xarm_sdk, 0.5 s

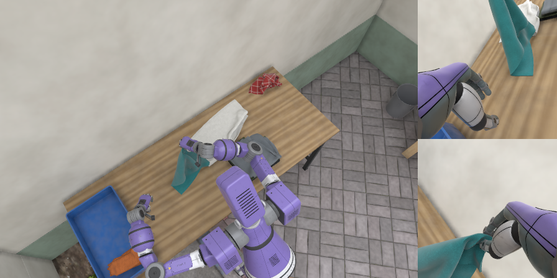R 618 16 364, 34 0 -94, 87 39 32, 0, tips 18 43 123, 23 59 127, 4 56 126, -13 49 122. L 511 356 204, -1 0 -100, -77 64 1, 41, tips 15 -19 124, 21 -75 126, 4 -75 125, -12 -75 122. Base. Camera -87 275 1983, 37 -22 -90, -59 -80 -5
right.set_servo_cartesian([618.5, 16.5, 364.1, 161.3, 7.6, 111.5])
right.set_gripper_position(0)
right.move_thumb(18.2, 43.1, 122.6)
right.move_index(22.7, 59.3, 126.7)
right.move_middle(4.3, 56.2, 126.0)
right.move_ring(-12.6, 48.8, 121.6)
left.set_servo_cartesian([510.7, 356.3, 203.8, 179.3, -0.2, -129.5])
left.set_gripper_position(362)
left.move_thumb(14.9, -19.0, 124.1)
left.move_index(21.2, -74.9, 125.7)
left.move_middle(3.9, -74.8, 125.5)
left.move_ring(-12.3, -75.5, 121.5)
base.move(0.0, 0.0, 0.0)

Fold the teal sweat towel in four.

right.set_servo_cartesian([624.4, -6.1, 391.6, 158.8, 8.1, 110.5])
right.move_thumb(20.6, 75.7, 103.5)
right.move_index(19.3, 32.7, 114.2)
right.move_middle(4.6, 42.6, 118.9)
right.move_ring(-12.6, 49.2, 121.6)
left.set_servo_cartesian([510.7, 356.4, 203.7, 179.3, -0.2, -129.5])
left.move_thumb(15.1, -18.8, 124.1)
left.move_index(21.1, -74.9, 125.7)
left.move_middle(4.0, -74.6, 125.4)
left.move_ring(-12.3, -75.9, 121.5)
base.move(-0.1, 0.2, 0.0)
